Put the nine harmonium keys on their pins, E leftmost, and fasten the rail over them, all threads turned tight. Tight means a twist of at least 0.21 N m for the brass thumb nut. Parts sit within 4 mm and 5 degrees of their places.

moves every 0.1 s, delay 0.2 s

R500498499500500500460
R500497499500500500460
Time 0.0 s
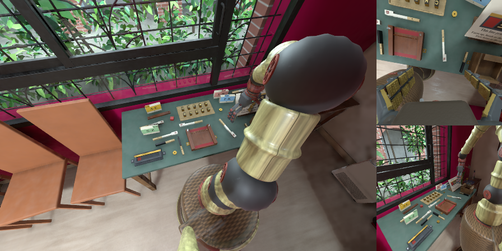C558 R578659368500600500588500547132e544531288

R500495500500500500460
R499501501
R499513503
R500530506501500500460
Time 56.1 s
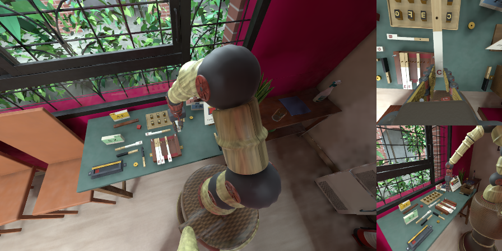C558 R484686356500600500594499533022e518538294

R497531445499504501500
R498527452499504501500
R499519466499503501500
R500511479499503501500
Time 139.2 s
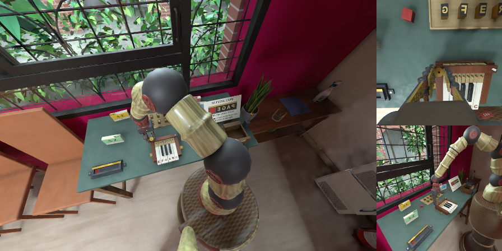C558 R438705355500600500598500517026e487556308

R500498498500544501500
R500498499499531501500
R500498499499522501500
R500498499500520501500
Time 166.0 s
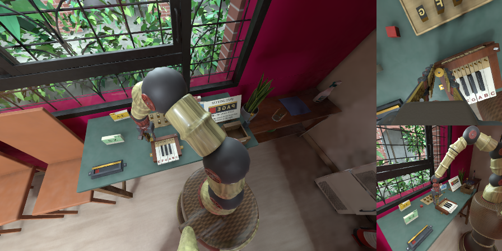C558 R438706355500600500598500479025e488556308

R501498499500560501500
R501498499500560501500
R501498499500560500500
R501498499500561500500
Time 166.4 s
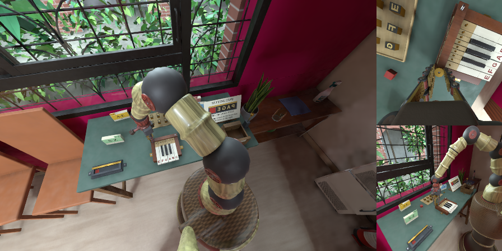C558 R438706355500600500541500409025e487556308

R501498499500561500500
R501498499500557500510
R501498499500538500508
hold
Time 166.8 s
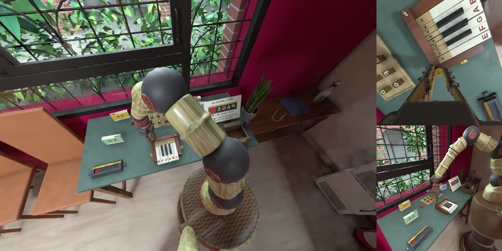C558 R438706355500600500469500405025e487556309

R501498500500496500500
R501498500500483500500
R501498500500466501500
R502499499500451501500
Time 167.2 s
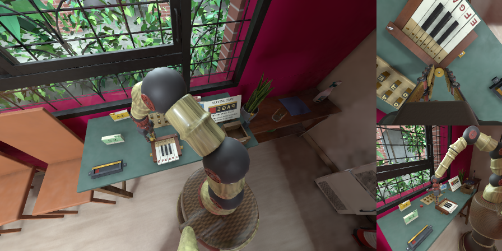C558 R438706355500600500457500410033e487556309

R502499499500443500500
R501499500500442500500
R501498500500442500500
R501498500500442500500
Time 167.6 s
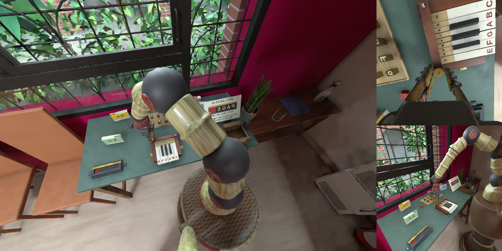C558 R438706355500600500517500402033e487556309

R502498499500442500500
R501498499500442500500
R502498500500442500500
R501498500500441500500
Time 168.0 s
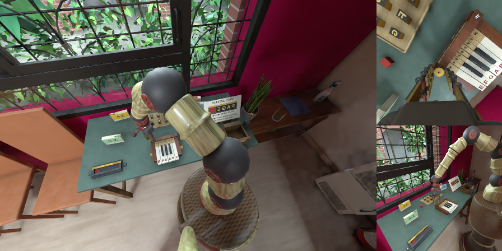C558 R438706355500600500583500444033e487556309

R501498500500442500500
R501499499500442500500
R502498500500442500500
R502498499500441500500
